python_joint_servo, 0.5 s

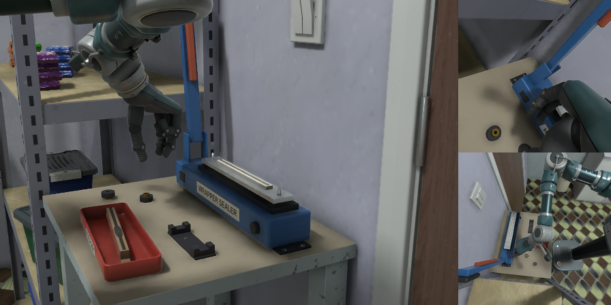R joints 96 24 -108 109 -127 63 -103, 521 58 101, -1 -4 -100, 94 35 -2, 35, tips 15 22 124, 24 72 125, 6 72 126, -10 40 66, -22 39 59. Torso joints 713. Base. Camera 117 -815 350, 53 81 -26, 84 -55 -1
arm.servo_j([1.673, 0.424, -1.885, 1.911, -2.224, 1.099, -1.790])
arm.gripper.move(0.035)
arm.move_thumb(0.015, 0.022, 0.124)
arm.move_index(0.024, 0.072, 0.125)
arm.move_middle(0.006, 0.072, 0.126)
arm.move_ring(-0.010, 0.040, 0.066)
arm.move_little(-0.022, 0.039, 0.059)
torso.move(0.713)
base.move(0.000, 0.000, 0.000)

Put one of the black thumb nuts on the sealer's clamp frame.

arm.servo_j([1.584, 0.305, -1.908, 1.941, -2.333, 0.995, -1.843])
arm.gripper.move(0.036)
arm.move_thumb(0.015, 0.021, 0.124)
arm.move_index(0.024, 0.073, 0.125)
arm.move_little(-0.021, 0.039, 0.060)
